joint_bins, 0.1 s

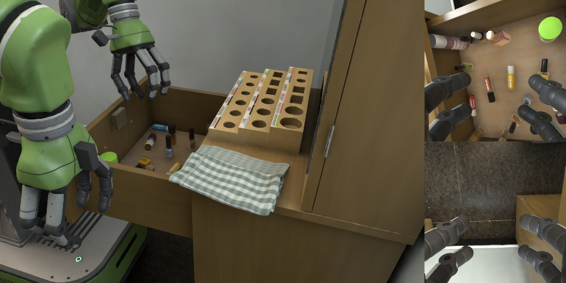R joints 24 -14 64 63 120 148 6, 451 -363 207, 0 0 -100, 0 100 0, 50, tips 18 -33 147, 18 33 147, -18 33 147, -18 -33 147. L joints -36 -26 45 105 46 -127 67, 392 -35 234, 31 -24 -92, -91 20 -36, 58, tips 18 41 147, 18 -33 147, -18 -33 147, -18 33 147. Torso joints 619. Base. Camera 725 -613 564, -24 78 -57, 95 30 1

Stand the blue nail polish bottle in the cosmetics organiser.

128 128 128 128 128 128 128 102 128 128 128 128 128 128 128 128 128 128 128 128 127 129 123 127 120 131 118 77 128 124 128 128 130 128 128 131 128 128 125 128 128 128 128 128
